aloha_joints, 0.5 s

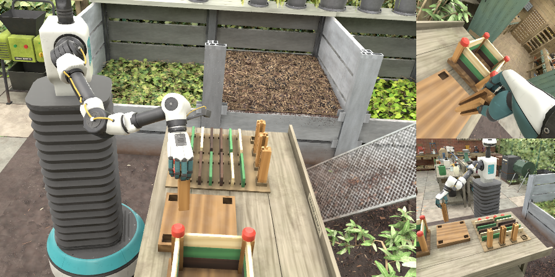R joints 33 54 75 12 -98 61, 416 -687 277, 0 0 -100, 10 -100 0, 22, tips 16 27 124, 21 64 125, 4 64 125, -12 58 122, -28 60 109. Torso joints 457. Base. Camera 295 -1687 1045, 16 83 -53, 99 -15 5
[0.573, 0.934, 1.314, 0.206, -1.714, 1.071, 0.23, 0.016, 0.027, 0.124, 0.021, 0.064, 0.125, 0.004, 0.064, 0.125, -0.012, 0.058, 0.122, -0.028, 0.060, 0.109, 0.457, 0.000, 0.000, 0.000]

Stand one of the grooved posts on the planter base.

[0.392, 1.012, 1.176, 0.267, -1.580, 1.303, 0.08, 0.018, 0.046, 0.119, 0.020, 0.051, 0.121, 0.005, 0.056, 0.122, -0.012, 0.058, 0.122, -0.028, 0.060, 0.109, 0.457, 0.000, 0.000, 0.000]
